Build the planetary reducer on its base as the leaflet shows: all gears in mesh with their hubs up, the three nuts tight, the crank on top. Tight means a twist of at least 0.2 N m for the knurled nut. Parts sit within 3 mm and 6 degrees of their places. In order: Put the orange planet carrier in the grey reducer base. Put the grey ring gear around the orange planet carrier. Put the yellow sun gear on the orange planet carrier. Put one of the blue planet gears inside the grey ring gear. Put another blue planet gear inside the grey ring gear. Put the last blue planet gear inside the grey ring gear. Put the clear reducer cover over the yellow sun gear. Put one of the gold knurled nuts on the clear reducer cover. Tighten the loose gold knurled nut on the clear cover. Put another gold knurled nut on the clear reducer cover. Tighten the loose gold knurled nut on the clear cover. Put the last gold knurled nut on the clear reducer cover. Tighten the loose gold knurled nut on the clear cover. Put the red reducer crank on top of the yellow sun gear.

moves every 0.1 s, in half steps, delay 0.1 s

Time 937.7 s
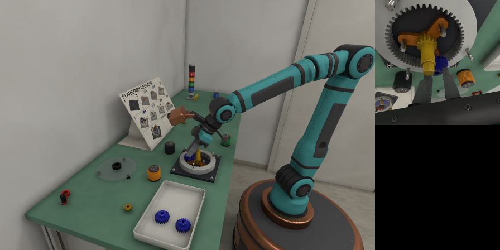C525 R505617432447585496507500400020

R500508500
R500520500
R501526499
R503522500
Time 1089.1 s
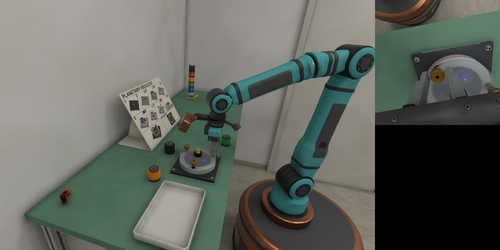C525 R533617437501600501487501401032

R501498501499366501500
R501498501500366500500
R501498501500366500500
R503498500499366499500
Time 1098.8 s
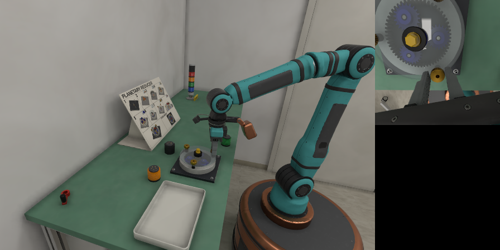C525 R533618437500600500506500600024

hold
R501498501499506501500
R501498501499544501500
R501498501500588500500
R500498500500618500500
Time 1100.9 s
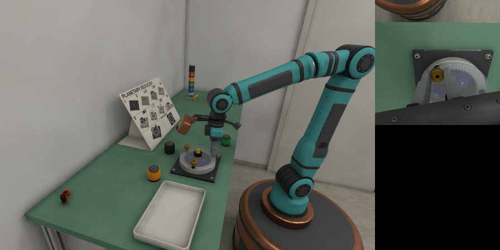C525 R533618437500600500484500401024

R503496500501630499500
R503496500501628499500
R503496500501628499500
R503496500501630499500
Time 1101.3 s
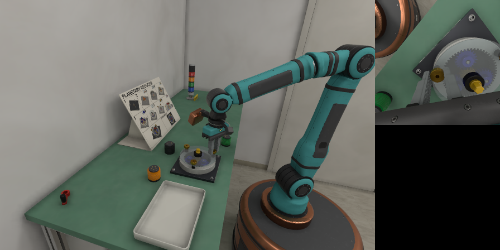C525 R533618438500600500418500443024

R503496500501630499500
R503496500501630499500
R503496500500630500500
R501496499500630500500
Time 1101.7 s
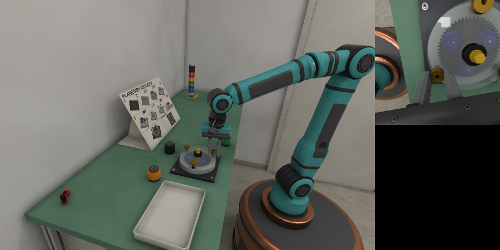C525 R533618438500600500400500510024

R501496499500626500500
R503496500499604499500
R503496500499576499500
R503498500499550499500
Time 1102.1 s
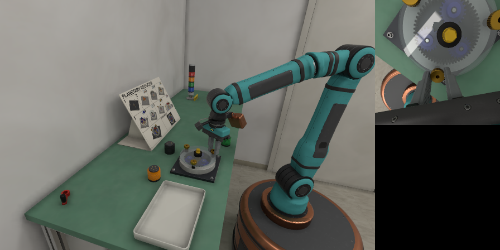C525 R533618437500600501436499577024

R503498500500532500500
R503498500500518500500
R503498500500510500500
hold
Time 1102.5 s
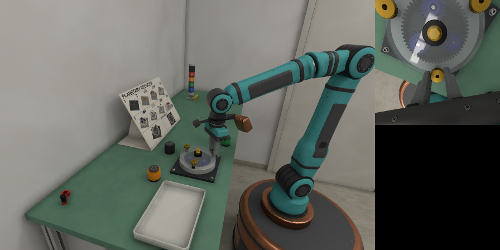C525 R533618438500600500462500593024

hold
hold
R501498499500502500510
hold
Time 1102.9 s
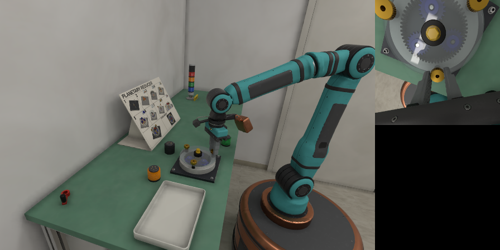C525 R533618438500600500464500593024

hold
hold
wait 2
R501472501
R500446500499498501500
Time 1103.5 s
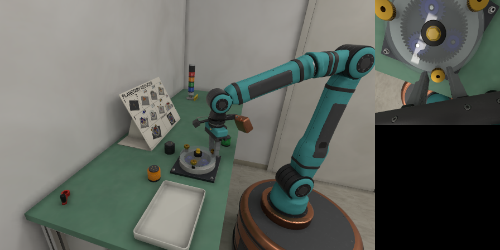C525 R533618437500600500464500593034

R487422494500484500500
R469422486501466501500
R445448475503442500500
R430478467503426500500
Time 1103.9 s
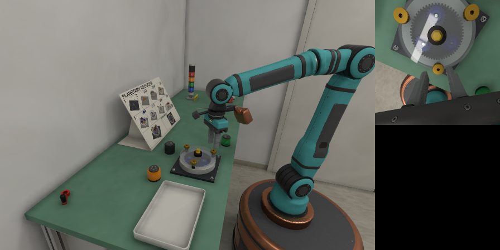C525 R531607436500600500457500590034

R421500462506416500500
R418506460504414501500
R420508461504414501500
R420508461504414501500
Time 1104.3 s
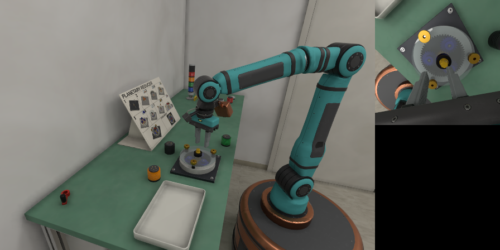C525 R517604430500600503420498559034

R420508461504414501500
R418506463504414501500
R418506463501414501500
R418506463501414501500
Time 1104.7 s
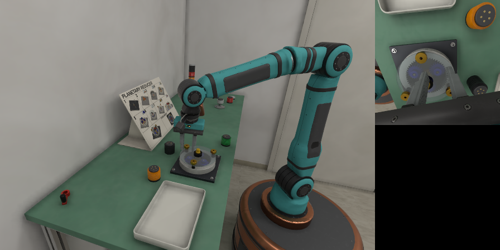C525 R503606423498600505401498510034

R418508463501414501500
R418508463503414503500
R420508461503414503500
R421506462502414504500
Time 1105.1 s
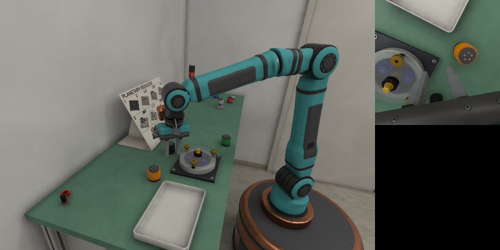C525 R488608416496600505410498457034

R421506462500414503500
R421506462500414503500
R421506462500414503500
R422506461499414504500
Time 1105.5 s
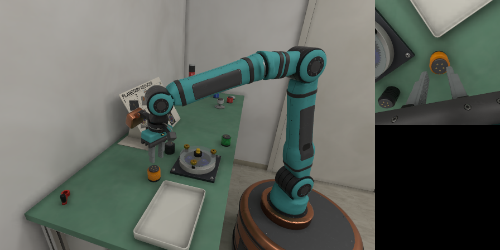C525 R475609410493600503439498421034

R422506461499416504500
R422506461499416504500
R423506464499414504500
R423506464498414506500
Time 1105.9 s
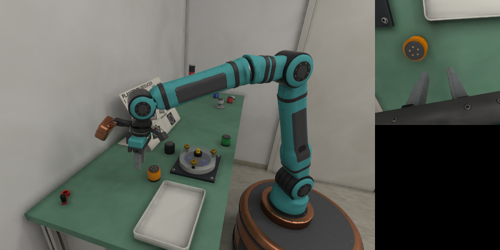C525 R459611402491600499494498400034

R424506462496414504500
R424506462496414504500
R427506462496414504500
R427506462496414504500
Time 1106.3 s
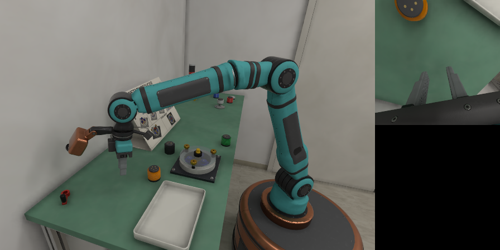C525 R445613395491599493546498411034

R427506462495414503500
R428506463496414502500
R428506463496414502500
R428506463497414503500
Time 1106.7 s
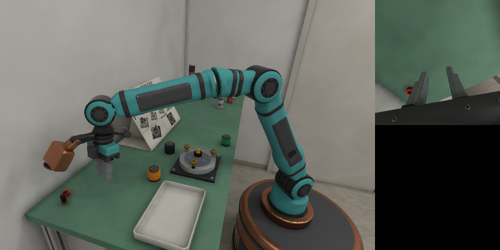C525 R432614388495599487585497447034

R428506463496414504500
R430506465496414504500
R433506467496420502500
R437508468496428502500
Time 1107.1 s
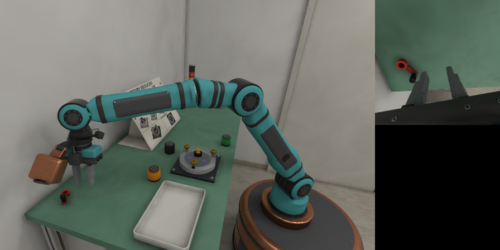C525 R420616382500599484600498492034

R443514471499444501500
R450518475499462501500
R462518483500480500500
R472514489
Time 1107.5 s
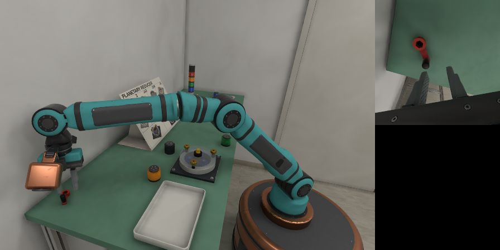C525 R408618376506599484594500535034

R487506494500498500500
hold
hold
hold
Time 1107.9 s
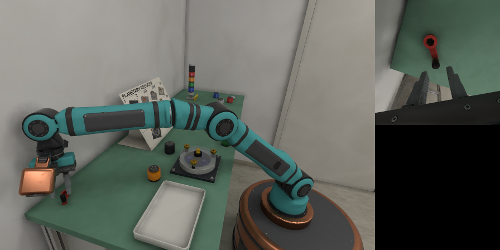C525 R404621374507599484592500539034

R501516501
R502534504
R502540504
R503530503
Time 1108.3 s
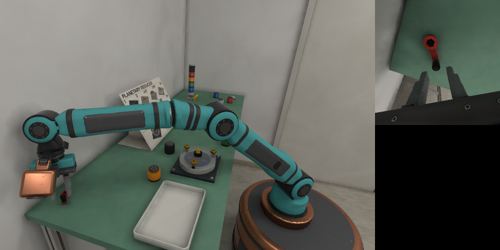C525 R404623374507599484592500539034

R503514500
hold
hold
R501496501500500500487
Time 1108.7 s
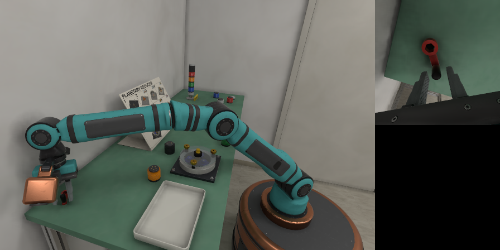C525 R404628374507599484592500539034

hold
hold
hold
R503496503499500501479
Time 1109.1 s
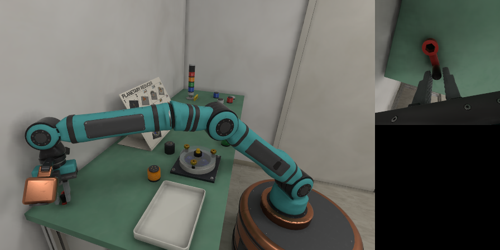C525 R404628374507599484592500539021

hold
hold
hold
R503494500
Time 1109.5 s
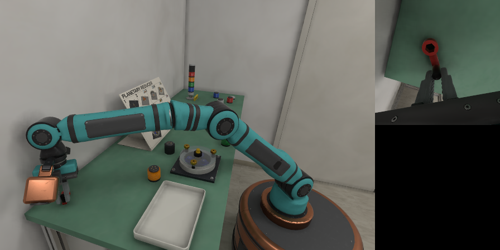C525 R404628374507598484592500539014

R503476500
R503458500
R501452501
R501462501
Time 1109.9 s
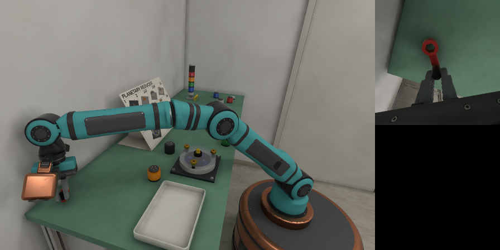C525 R404624374506598484592500539014

R501478501
hold
hold
hold
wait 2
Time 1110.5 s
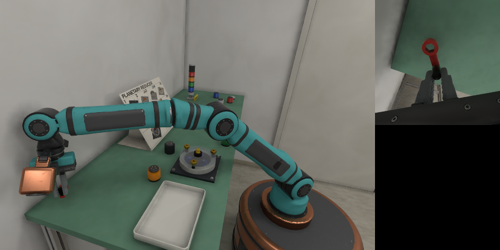C525 R404621374507598484592500539014

R504494501
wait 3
R501496501
hold
R503494503
R513484509500510500500
R527474521500526500500
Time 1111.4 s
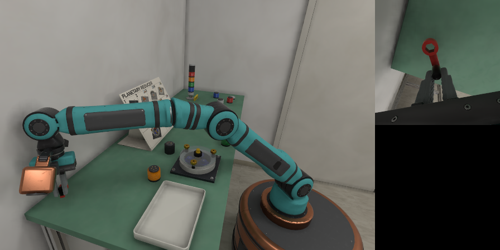C525 R404620374507598484592500539014

R548472537500548500500
R566476553500566500500
R576480562500578500500
R581482566500584500500
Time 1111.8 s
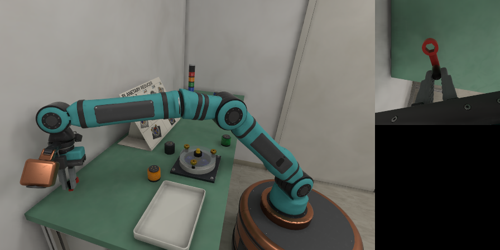C525 R410617380503598483599500514014

R581482569501586501500
R581484569501586501500
R582482570501584501500
R584484569500584500500
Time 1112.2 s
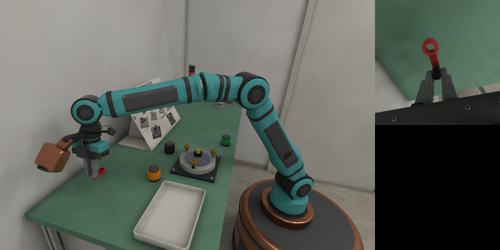C525 R424615392494598484593500463014

R584484569500584500500
R583484566500586500500
R585482564501586501500
R586482563501586501500
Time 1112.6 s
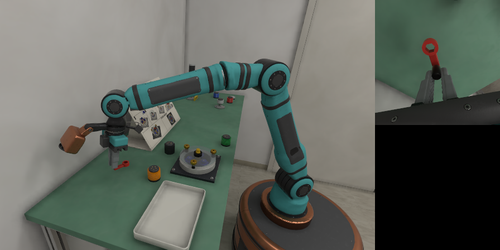C525 R438612404487598488561499421014

R587482561503584500500
R587484558501584499500
R588484554501586499500
R590484553500586500500
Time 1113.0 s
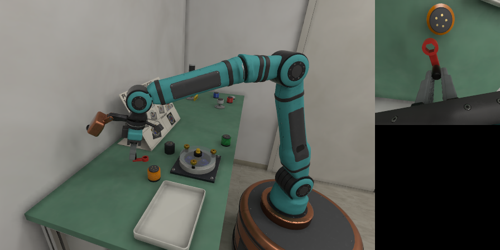C525 R451610413483598496520499402014

R591484551501586499500
R592484550501584499500
R594484548501584499500
R593484545501586499500
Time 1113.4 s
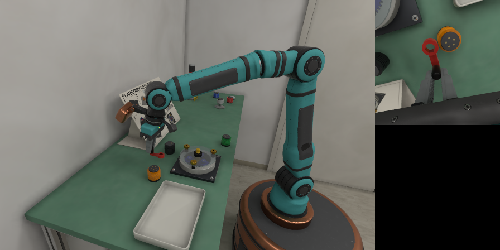C525 R469608424484598506461499408014

R595484544501586499500
R595484541501586499500
R596484539501584499500
R597484538501586499500
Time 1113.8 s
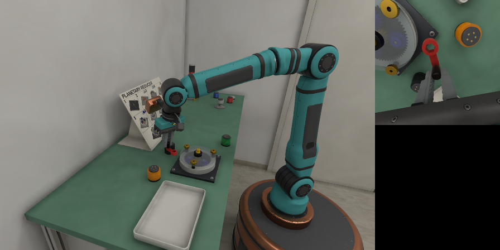C525 R485606432489598513420499441014

R597484538500586497500
R596484537500584497500
R591484535500580497500
R584486532500572497500
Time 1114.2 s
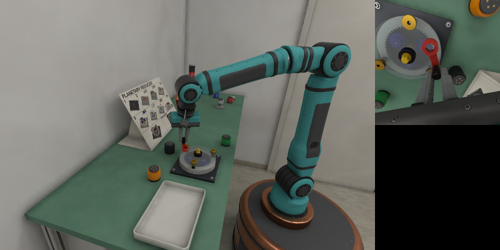C525 R502604438497599517401498489014

R574494528501556499500
R564504524501538499500
R548510518
R533510514
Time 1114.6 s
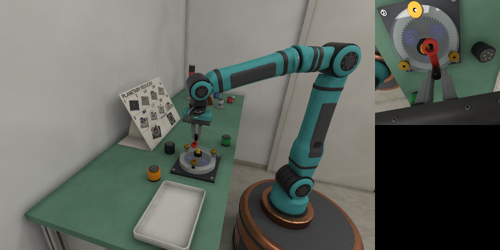C525 R514603443503599517403499524014

R517506507
hold
hold
R503498500
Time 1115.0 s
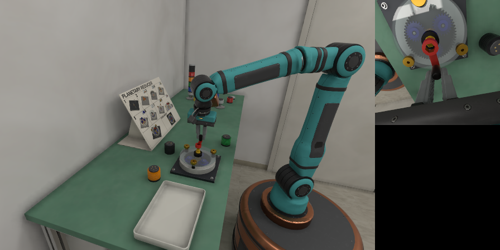C525 R519605446504598517404499529014

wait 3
R503500500500502500500
R503502500501504499500
R503504500
R503502500501504499500
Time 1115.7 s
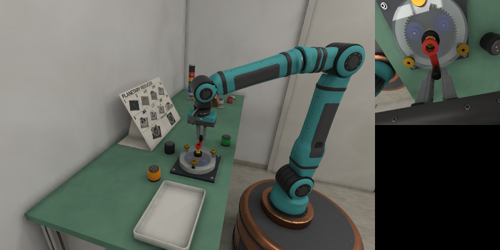C525 R520605445505598517405500531014

R503504500
R503506500
R501508501
R501508501
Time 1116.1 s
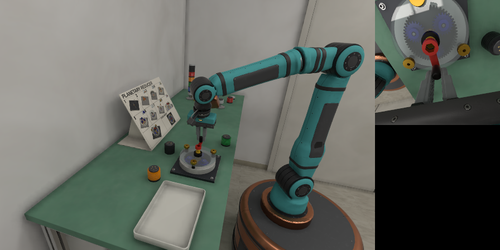C525 R520606445506598518405500532014

R501506501
R503504500
R503502500
hold
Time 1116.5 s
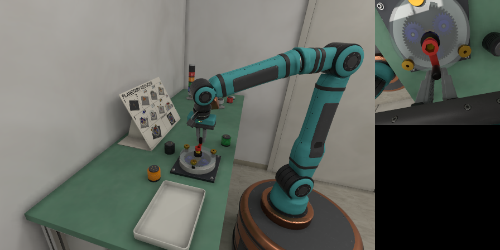C525 R520608445506598518405500532014

hold
hold
R501506501
R501512501
hold
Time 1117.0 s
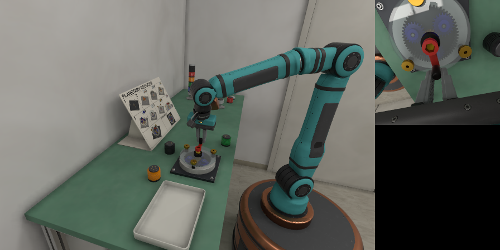C525 R520608445506598518405500532014

R503504500
R503500500
hold
hold
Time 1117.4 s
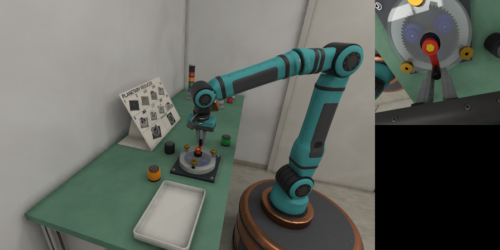C525 R520610445506598517405500532014

hold
hold
R501500501
hold
hold
R501500501501500499511
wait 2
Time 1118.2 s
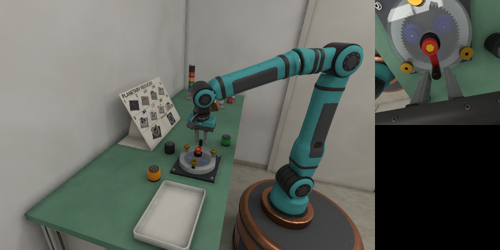C525 R520610445506598517405500532026

hold
R503484500
R501458499
R499428489
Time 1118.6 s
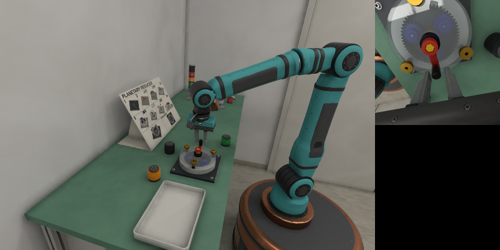C525 R519609445506598518405501532025

R493402472
R487394454
R481400440
R481414437
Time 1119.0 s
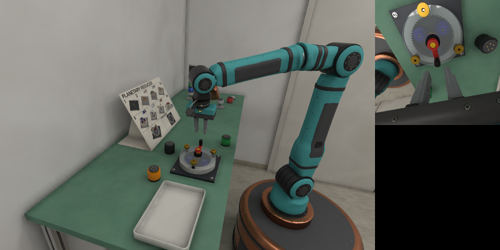C525 R518593440506598518405500532025

R482430444
R487446457499500499540
R492460469497500500540
R496474480499500501540
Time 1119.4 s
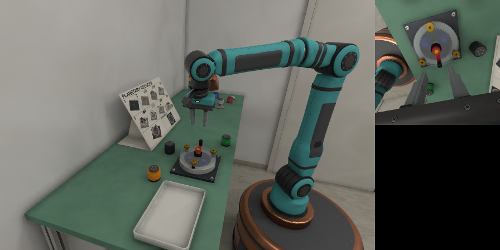C525 R515582431507598518405500532038

R499486492499500501520
hold
hold
R503498500
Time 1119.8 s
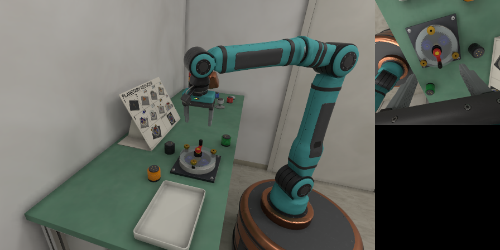C525 R514579429506598517405500532079

hold
hold
hold
hold
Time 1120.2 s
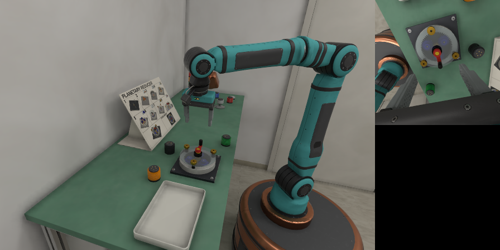C525 R514579429506598517405500532079

hold
hold
hold
hold
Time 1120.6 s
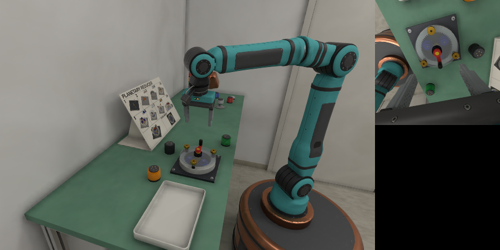C525 R514579429506598517405500532079

done
